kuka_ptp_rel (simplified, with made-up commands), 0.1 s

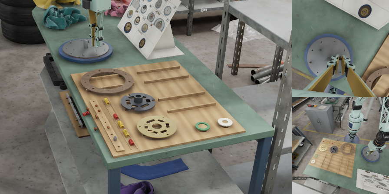R joints -60 44 100 0 36 0, 430 687 70, 0 0 -100, 86 -51 0, 10. Torso joints 164. Base. Camera 1235 -1117 919, -26 83 -50, 95 32 4

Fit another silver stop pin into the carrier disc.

PTP_REL {A1 0.03, A2 0.31, A3 0.07, A4 0.00, A5 -0.36, A6 -0.04}
GRIP(0.0)
